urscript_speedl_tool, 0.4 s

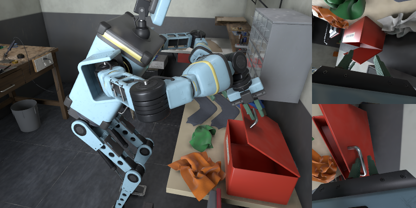R 352 419 678, 52 84 -11, 82 -54 -19, 21. L 296 486 944, 32 41 -85, 93 0 36, 61. Base. Camera 672, 0 49 87, 100 0 0

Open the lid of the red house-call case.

speedl(in_tool([0.000, 0.000, 0.000, 0.00, 0.00, 0.00]), a=5) # right
rq_move(207) # right
speedl(in_tool([0.018, 0.084, 0.132, 0.05, -0.23, 0.03]), a=5) # left
rq_move(254) # left
set_base([0.000, 0.000, 0.000])
